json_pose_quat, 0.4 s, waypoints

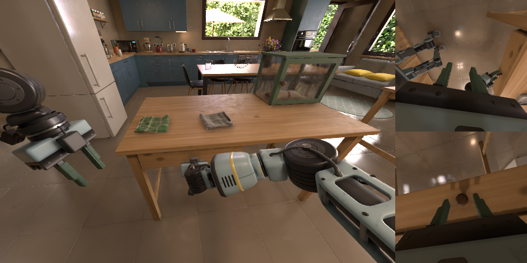R 679 -53 717, 84 -3 -54, 3 100 0, 55. L 481 222 941, -9 -22 -97, 94 -35 -1, 42. Base. Head -8 35. Camera 235 -12 1213, 81 -11 -57, -14 -99 0
{"right": {"position": [0.679, -0.053, 0.717], "rotation": [0.481, 0.015, 0.877, -0.007], "gripper": 0.055}, "left": {"position": [0.481, 0.222, 0.941], "rotation": [0.065, 0.814, 0.568, -0.102], "gripper": 0.042}, "base": [0.000, 0.000, 0.000], "head": [-0.141, 0.610]}

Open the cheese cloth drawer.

{"right": {"position": [0.691, -0.053, 0.710], "rotation": [0.480, 0.015, 0.877, -0.005]}, "left": {"position": [0.481, 0.223, 0.941], "rotation": [0.066, 0.814, 0.568, -0.104]}, "base": [0.001, 0.000, 0.000], "head": [-0.140, 0.612]}
